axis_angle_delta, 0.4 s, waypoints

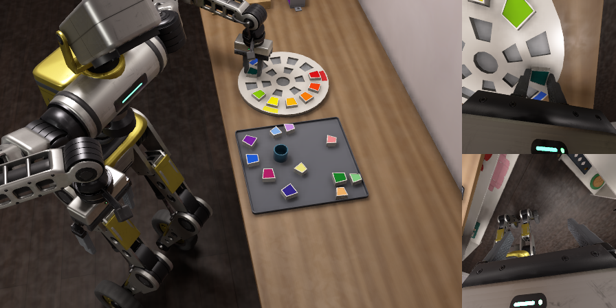R 279 -291 292, 0 0 -100, 0 -100 0, 110. L 162 489 33, -1 0 -100, -98 -19 1, 33. Base. Camera 779 -609 1172, -34 52 -78, 85 52 -3

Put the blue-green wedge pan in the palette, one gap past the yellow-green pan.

left position: 0.0 0.0 -0.3; rotation: 0.84 -0.48 0.27 0.1; gripper: 4.8
base: 0.0 0.0 0.0
